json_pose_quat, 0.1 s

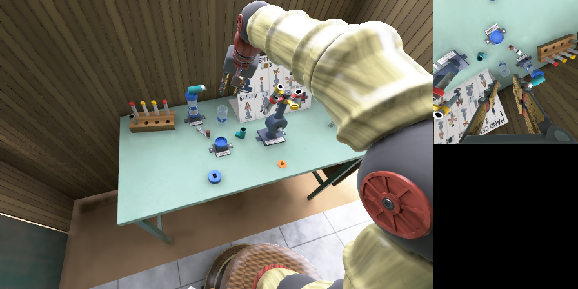R 601 284 286, 32 22 -92, -6 98 21, 37. Base. Camera 47 209 714, 57 13 -81, 22 -98 0
{"arm": {"position": [0.601, 0.284, 0.286], "rotation": [0.165, -0.010, 0.980, 0.111], "gripper": 0.037}, "base": [0.000, 0.000, 0.000]}

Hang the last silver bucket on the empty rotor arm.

{"arm": {"position": [0.593, 0.336, 0.275], "rotation": [0.172, -0.061, 0.976, 0.117]}}
